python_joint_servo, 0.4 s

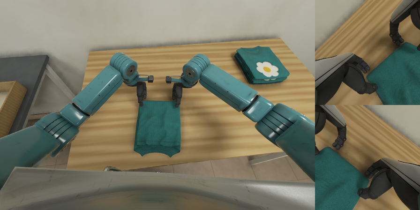R joints 50 17 -59 80 42 -81 49, 473 -65 841, -44 9 -89, 90 8 -44, 46, tips 15 17 124, 21 77 125, 4 77 125. L joints 38 12 -40 83 28 -89 38, 473 89 841, -43 -11 -89, -90 5 43, 46, tips 15 -16 124, 21 -77 126, 4 -77 125. Torso joints 362. Base. Camera 117 3 1402, 51 2 -86, 5 -100 0
right.servo_j([0.869, 0.299, -1.037, 1.397, 0.733, -1.414, 0.850])
right.gripper.move(0.046)
right.move_thumb(0.015, 0.017, 0.124)
right.move_index(0.021, 0.077, 0.125)
right.move_middle(0.004, 0.077, 0.125)
left.servo_j([0.670, 0.216, -0.693, 1.452, 0.497, -1.555, 0.668])
left.gripper.move(0.046)
left.move_thumb(0.015, -0.016, 0.124)
left.move_index(0.021, -0.077, 0.126)
left.move_middle(0.004, -0.077, 0.125)
torso.move(0.362)
base.move(0.000, 0.000, 0.000)

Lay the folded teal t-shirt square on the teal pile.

right.servo_j([0.864, 0.297, -1.039, 1.387, 0.729, -1.403, 0.846])
right.move_thumb(0.015, 0.016, 0.124)
right.move_middle(0.004, 0.076, 0.125)
left.servo_j([0.664, 0.217, -0.695, 1.446, 0.493, -1.543, 0.666])
left.gripper.move(0.047)
left.move_middle(0.004, -0.077, 0.126)
